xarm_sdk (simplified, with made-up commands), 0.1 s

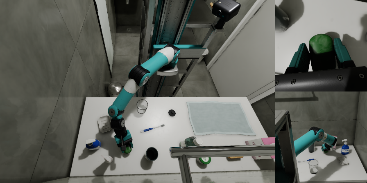R 793 -419 58, 61 25 -76, 38 -93 0, 52. Camera 890 -394 915, -51 7 -86, 6 100 4
arm.set_servo_cartesian([792.8, -419.2, 57.7, 180.0, -40.8, 22.1])
arm.set_gripper_position(470)

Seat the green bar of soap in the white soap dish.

arm.set_servo_cartesian([769.0, -442.1, 84.6, 180.0, -40.8, 21.0])
arm.set_gripper_position(444)
